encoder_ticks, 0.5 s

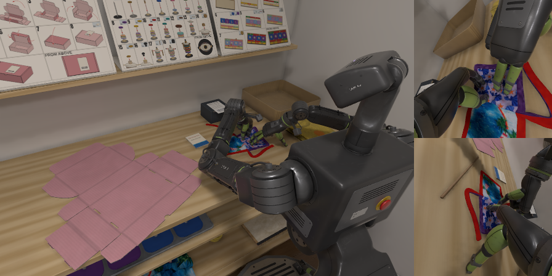R joints 59 46 -63 111 63 -67 -4, 480 -130 759, 13 -14 -98, 51 86 -6, 96, tips 16 -28 116, 23 127 113, 3 133 118, -10 38 59, -21 38 55. L joints 61 5 -49 70 53 -76 -11, 569 -48 766, -2 4 -100, -54 84 4, 26, tips 15 -39 124, 21 -80 125, 4 -80 125, -10 -38 58, -21 -38 55. Torso joints 264. Base. Camera -291 546 1466, 75 -34 -57, -40 -91 2
2721,2570,1336,3313,2762,1286,2004,96,16,-28,116,23,127,113,3,133,118,-10,38,59,-21,38,55,2740,2106,1492,2847,2654,1180,1924,26,15,-39,124,21,-80,125,4,-80,125,-10,-38,58,-21,-38,55,264,0,0,2048

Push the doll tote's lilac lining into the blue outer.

2741,2542,1360,3141,3013,1258,1887,96,16,-28,116,23,126,113,4,132,119,-10,37,59,-20,37,55,2740,2104,1490,2841,2654,1179,1922,26,15,-39,124,21,-80,125,4,-80,126,-10,-38,59,-20,-37,55,263,0,0,2048
